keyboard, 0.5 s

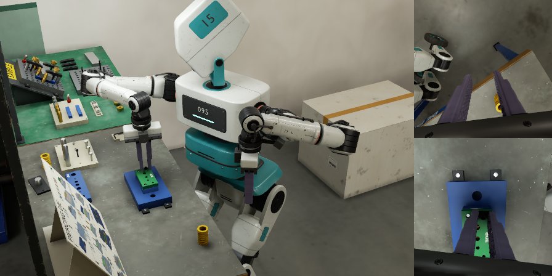R -243 1065 1623, 0 100 0, 98 0 21, 17. L 109 975 1318, 0 100 -1, -11 -1 -99, 39. Base. Camera 1994, -1 51 86, 100 2 0

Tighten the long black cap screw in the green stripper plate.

R> r1 q12 x17
